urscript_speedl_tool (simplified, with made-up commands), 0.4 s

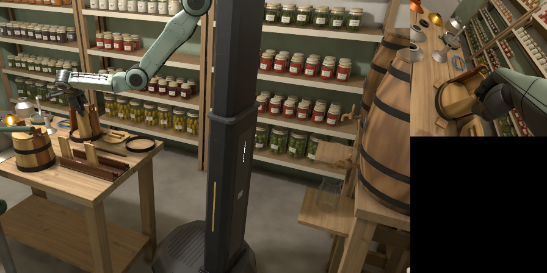R -620 667 1562, 24 96 14, -31 -6 95, 5, tips 19 43 148, 31 66 150, 9 68 149, -13 51 68. Base. Camera 837, 1 45 89, 100 -3 0

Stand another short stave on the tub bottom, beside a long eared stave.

speedl(in_tool([0.001, -0.008, 0.026, 0.01, -0.02, -0.13]), a=5)
rq_move(255)
set_thumb([0.000, 0.000, 0.000])
set_index([0.000, 0.000, 0.000])
set_middle([0.000, 0.000, 0.000])
set_ring([0.000, 0.000, 0.000])
set_base([0.000, 0.000, 0.000])
